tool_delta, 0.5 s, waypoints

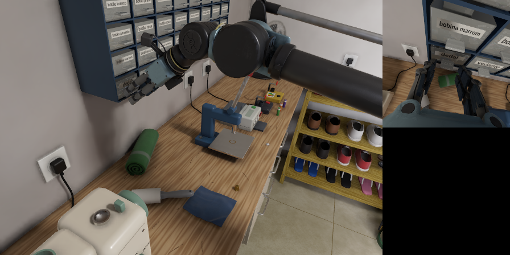R -142 280 629, -66 64 38, 49 -1 87, 54. Camera 646, 1 54 84, 100 -2 0

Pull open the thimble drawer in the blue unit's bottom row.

R499499513501500500472
